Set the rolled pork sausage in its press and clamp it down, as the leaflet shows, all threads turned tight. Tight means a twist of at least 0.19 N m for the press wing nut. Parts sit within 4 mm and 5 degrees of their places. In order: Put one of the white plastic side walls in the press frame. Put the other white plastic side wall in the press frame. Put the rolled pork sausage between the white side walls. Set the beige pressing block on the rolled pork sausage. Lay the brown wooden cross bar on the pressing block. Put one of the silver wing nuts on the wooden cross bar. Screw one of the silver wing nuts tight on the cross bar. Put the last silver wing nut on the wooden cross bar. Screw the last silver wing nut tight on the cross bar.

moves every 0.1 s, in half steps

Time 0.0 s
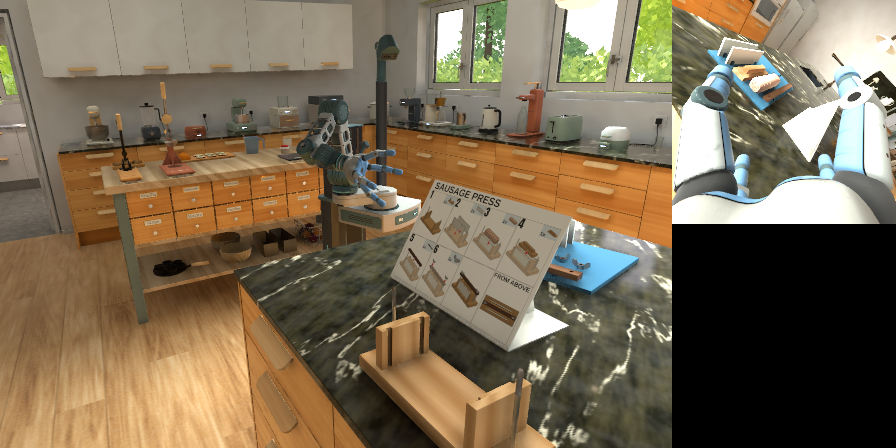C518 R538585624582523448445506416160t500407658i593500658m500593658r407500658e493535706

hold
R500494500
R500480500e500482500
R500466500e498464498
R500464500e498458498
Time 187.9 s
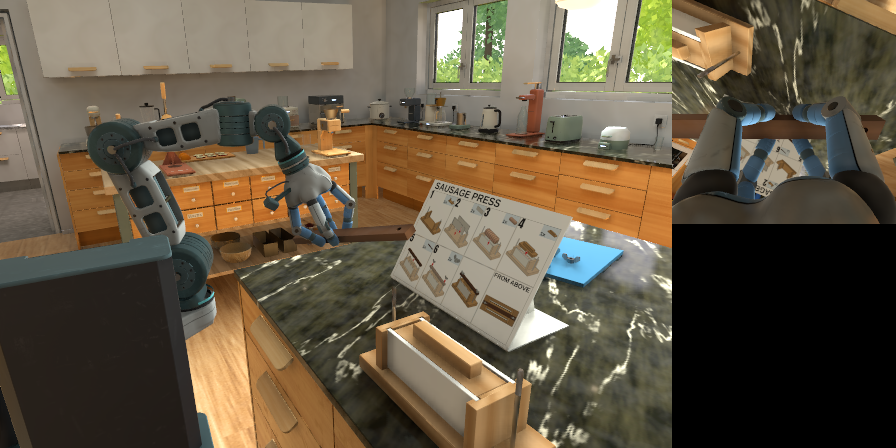C518 R498580476541591506493497600041t500471657i529500657m500531657r469500656e400528462

R517500477t500519492i470495484r532495482
R534500456502506498500i470495484r532495482
R551498434502510496500t500520492i470495484r532495482
R562498419498514494500i470495484r532495482
R564496415496514494500i470495484r532495482
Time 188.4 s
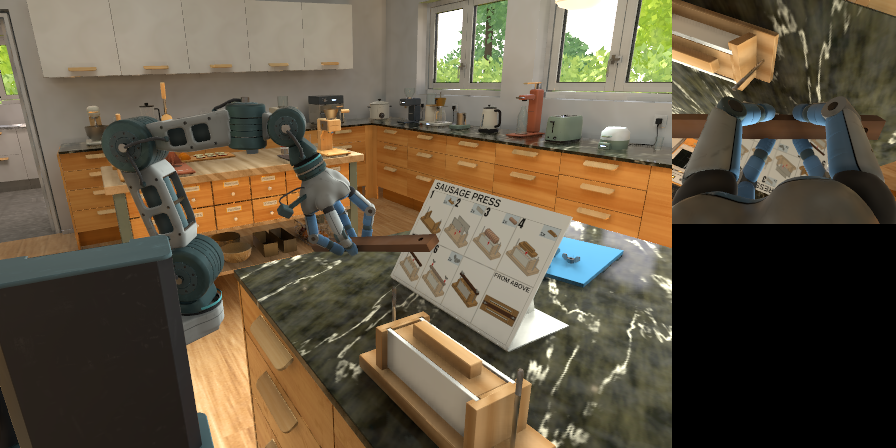C518 R509580461544590502501497600041t500471657i529500657m500531657r469500656e408527462

R564494415494516496500i470495484r532495482
R564492415492516498500i470495484r532495482
R564494417494514506500i470495484r532495482
R564496421497514518500i470495484r532495482
R562498425501512526500t500519492i470494484m500471484r532495482
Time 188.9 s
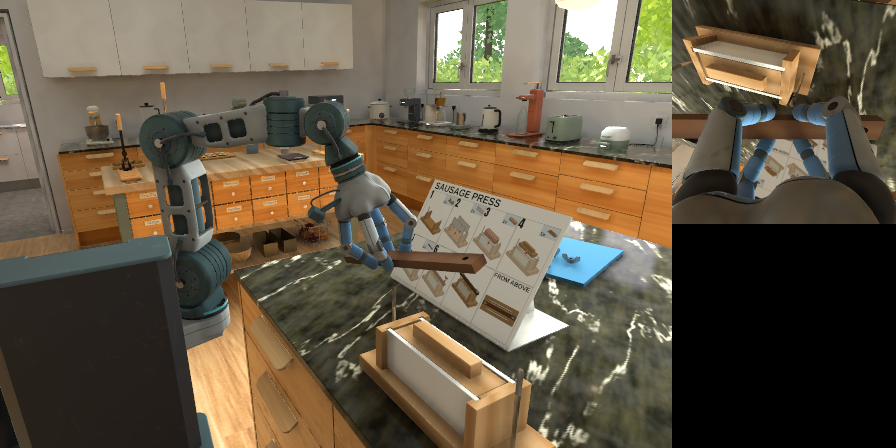C518 R526579439536593494514501599041t500471657i529500657m500531657r469500656e428525457

R557502431505512532500i470494484r532495482
R551506434506510534500i470494483r532495482
R551512436509510532500t500520491i470494483r532495482
R549524442509510530500i470494484r532495483e625544444
R542536448507510526500i470494484r532494482e608550449
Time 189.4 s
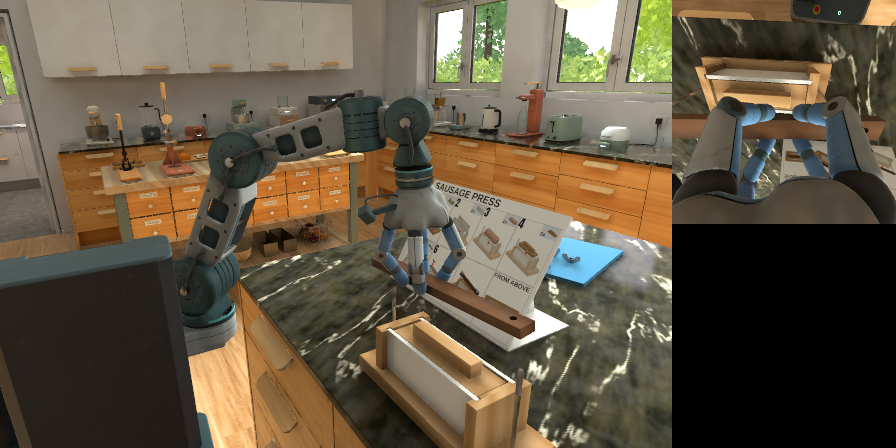C518 R538583422506600499523500597041t500471657i529500657m500531656r469500656e463532442

R530540465503506518500t500519492i470494484r532494482
R515532481502504508500i470494484r532494482
R504518494t500520491i470494484r532494482
R500508500i470494484r532494482
Ri470494484r532494482
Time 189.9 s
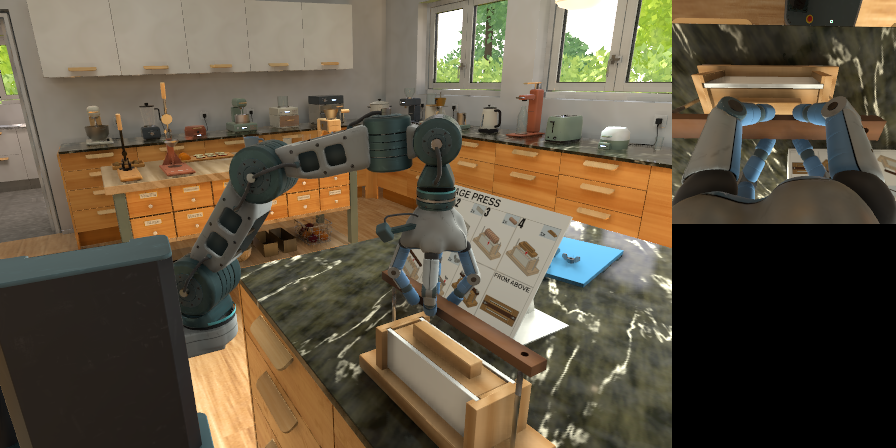C518 R541589419500600500525500597041t500471657i529500657m500531656r469500656e472537437

Ri470494484r532494482
Ri470494484r532494482
Ri470494484r532494482
R498502502i470494484r532494482
R496506502500500502500i470494484r532494482
R496508502i470494484m499471485r532494482
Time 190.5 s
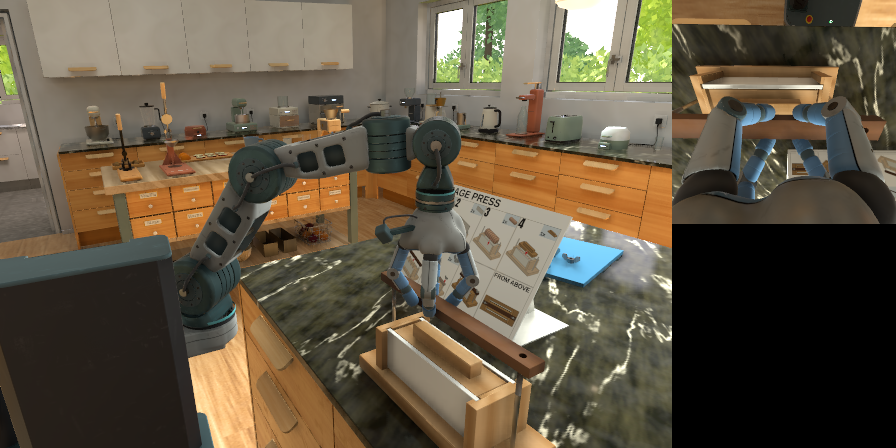C518 R540590419499600500525500597041t500471657i529500657m500531656r469500656e472537437

R498510500t500519492i470494484r532494482
R500510500i470494484r532494482
R500510502t500520491i470494483r532494482
R500510502i470494484r532494482
R500510500i470494483r532494482
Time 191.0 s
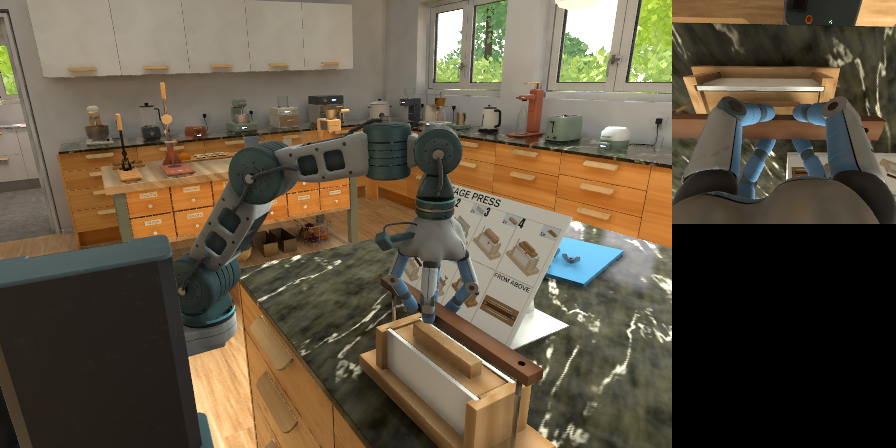C518 R540593419499600500526500597041t500471657i529500657m500531656r469500656e472538437

R500510498i470494484r532494482e494488494
R500510498i470494484m499472485r532494482e494482492
R498508498t500519492i470494484r532494482e496490496
R500510502i470494484r532494482e498496502
R500510502t500520492i470494484r532494482
